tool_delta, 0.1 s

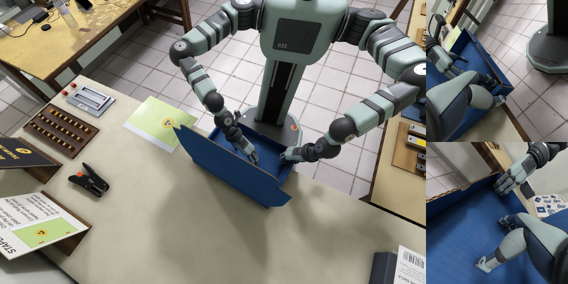R 82 794 372, 0 100 -3, 78 -3 -63, 81, tips 14 -8 102, 17 89 104, 3 90 105, -10 90 102. L 266 783 333, 20 97 -11, 84 -23 -48, 17, tips 13 -35 104, 18 -64 105, 4 -67 104, -10 -66 102. Base. Camera 1606, -6 87 48, 100 6 0

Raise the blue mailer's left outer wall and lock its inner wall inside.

R503490522508502500489t498501500m501480503r500500500 L498504498500500500485t503477488i500512498m500510497r500506499 B500500500
